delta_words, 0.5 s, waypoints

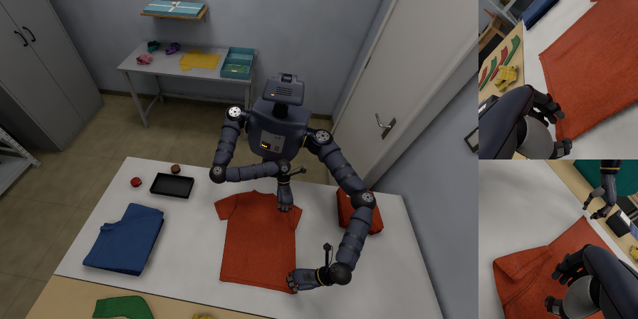R 254 1033 535, 0 100 0, 16 0 -99, 26, tips 15 26 124, 21 67 125, 4 68 125, -13 68 122, -27 70 109. L 267 1048 189, -1 100 -5, 100 0 -8, 30, tips 15 -24 124, 21 -69 126, 4 -69 125, -13 -69 122, -27 -72 109. Base. Camera 1908, 1 78 63, 100 -2 0

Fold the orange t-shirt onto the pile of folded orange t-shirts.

R right 60 down 24 tipnear 1 cw 6 open 1t500499500i500500500m500500500r501501501l500500500 L left 8 down 15 near 19 tipaway 0 open 1t500500500i500500500m500501500r500501500l500501500
